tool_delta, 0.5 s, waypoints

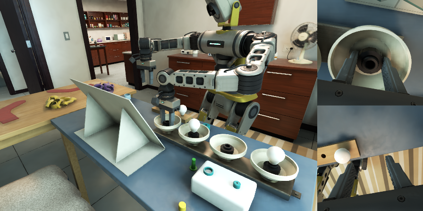R -76 277 989, 0 100 0, -74 0 67, 53. L 24 384 682, 0 100 0, -69 0 73, 41. Base. Camera 450, -1 40 92, 100 4 0

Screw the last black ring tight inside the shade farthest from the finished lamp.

R500500500 L499499500500500627495 B500500500
